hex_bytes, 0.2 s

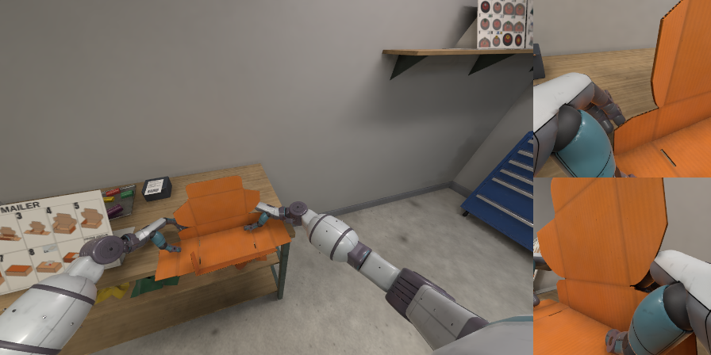R -100 669 537, -76 58 -30, -61 -46 65, 28, tips 27 38 152, 29 87 155, 6 86 155. L -364 656 450, 58 80 15, 11 11 -99, 74, tips 21 -11 153, 30 -105 155, 6 -105 155. Base. Head -15 37. Camera 1533, 0 60 80, 100 0 0

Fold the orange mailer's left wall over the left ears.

800800800800800800B248008008007FF80C8058008008007F887F7F97C07BF86E592800800800800800800800800800800800800800800
